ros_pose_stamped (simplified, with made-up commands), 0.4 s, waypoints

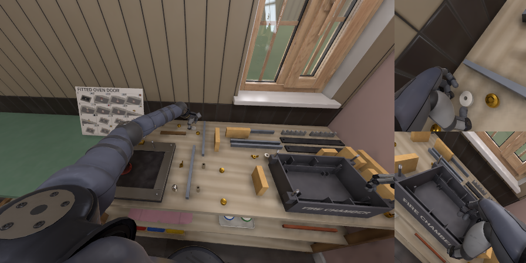R 508 -401 185, 0 0 -100, 82 57 0, 63, tips 15 8 124, 23 86 126, 6 86 125, -10 40 66, -21 39 60. L 733 365 23, 0 0 -100, -100 4 0, 27, tips 16 -18 107, 16 -76 108, 6 -43 75, -10 -40 66, -21 -39 60. Base. Head 26 42. Camera 125 37 598, 67 33 -67, 44 -90 0
right_pose: {position: {x: 0.5077, y: -0.4013, z: 0.1852}, orientation: {x: -0.461, y: -0.887, z: 0.002, w: 0.001}}
right_gripper: {position: 0.0630}
right_thumb: {thumb_x: 0.0148, thumb_y: 0.0077, thumb_z: 0.1243}
right_index: {index_x: 0.0234, index_y: 0.0857, index_z: 0.1255}
right_middle: {middle_x: 0.0062, middle_y: 0.0858, middle_z: 0.1253}
right_ring: {ring_x: -0.0102, ring_y: 0.0401, ring_z: 0.0658}
right_little: {little_x: -0.0214, little_y: 0.0394, little_z: 0.0596}
left_pose: {position: {x: 0.7328, y: 0.3651, z: 0.0228}, orientation: {x: 0.694, y: -0.720, z: -0.001, w: 0.001}}
left_gripper: {position: 0.0272}
left_thumb: {thumb_x: 0.0164, thumb_y: -0.0177, thumb_z: 0.1069}
left_index: {index_x: 0.0164, index_y: -0.0764, index_z: 0.1075}
left_middle: {middle_x: 0.0060, middle_y: -0.0434, middle_z: 0.0748}
left_ring: {ring_x: -0.0099, ring_y: -0.0399, ring_z: 0.0662}
left_little: {little_x: -0.0211, little_y: -0.0391, little_z: 0.0597}
base: {forward: 0.0000, left: 0.0000, turn_left: 0.000}
head: {pan: 0.456, tilt: 0.735}

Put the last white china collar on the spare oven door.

right_pose: {position: {x: 0.5077, y: -0.4011, z: 0.1852}, orientation: {x: -0.461, y: -0.887, z: 0.002, w: 0.001}}
right_gripper: {position: 0.0633}
right_thumb: {thumb_x: 0.0148, thumb_y: 0.0073, thumb_z: 0.1243}
right_middle: {middle_x: 0.0061, middle_y: 0.0859, middle_z: 0.1253}
right_ring: {ring_x: -0.0102, ring_y: 0.0400, ring_z: 0.0658}
right_little: {little_x: -0.0211, little_y: 0.0395, little_z: 0.0596}
left_pose: {position: {x: 0.7343, y: 0.3645, z: -0.0058}, orientation: {x: 0.694, y: -0.720, z: -0.002, w: 0.001}}
left_gripper: {position: 0.0273}
left_thumb: {thumb_x: 0.0165, thumb_y: -0.0175, thumb_z: 0.1069}
left_index: {index_x: 0.0164, index_y: -0.0765, index_z: 0.1075}
left_middle: {middle_x: 0.0060, middle_y: -0.0441, middle_z: 0.0755}
left_ring: {ring_x: -0.0100, ring_y: -0.0398, ring_z: 0.0657}
left_little: {little_x: -0.0209, little_y: -0.0390, little_z: 0.0597}
